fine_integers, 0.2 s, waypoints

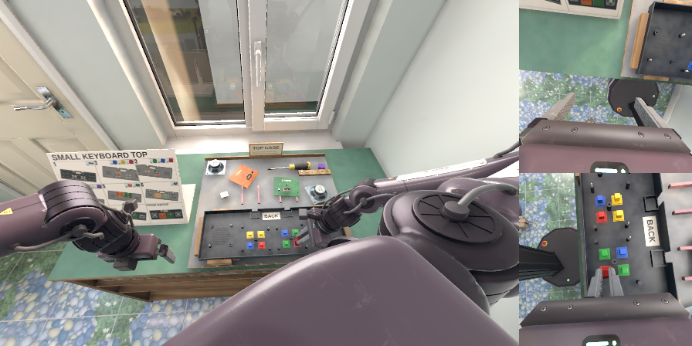R 244 -294 73, 20 35 -91, 86 -51 0, 11. L 404 123 174, 0 0 -100, -50 -86 0, 110. Base. Head -33 51. Camera 118 -43 733, 52 -34 -78, -55 -84 0
24373,-29446,7277,-25072,-14314,-5290,1086,40411,12323,17378,30331,-8164,-36,11000,0,0,0,-5798,8915

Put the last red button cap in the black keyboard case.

24373,-29446,6477,-25173,-14170,-5208,727,40447,12347,17429,30331,-8164,-36,11000,-13,59,2,-5798,8915
